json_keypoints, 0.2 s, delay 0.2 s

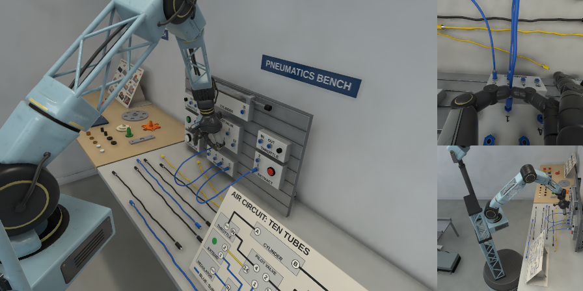R 794 -152 179, 19 -12 -97, 54 84 0, 0, tips 0 -11 159, 30 95 177, 0 10 160, -30 95 176. Base. Camera -202 -471 769, 84 25 -49, 31 -95 5
{"arm": {"points": [771.4, -137.5, 295.6, 788.6, -160.4, 178.7, 799.4, -143.6, 178.7], "thumb": [0.0, -10.6, 159.4], "index": [30.3, 94.6, 176.5], "middle": [0.0, 9.6, 160.4], "ring": [-30.3, 94.9, 175.9]}, "base": [0.0, 0.0, 0.000]}

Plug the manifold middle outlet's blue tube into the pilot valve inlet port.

{"arm": {"points": [781.1, -146.5, 299.8, 798.4, -169.5, 182.8, 809.3, -152.5, 182.8], "thumb": [0.0, 7.4, 146.3], "index": [30.3, 95.0, 176.2], "middle": [0.0, -16.6, 141.1], "ring": [-30.3, 95.3, 175.5]}, "base": [-0.2, 0.0, 0.001]}
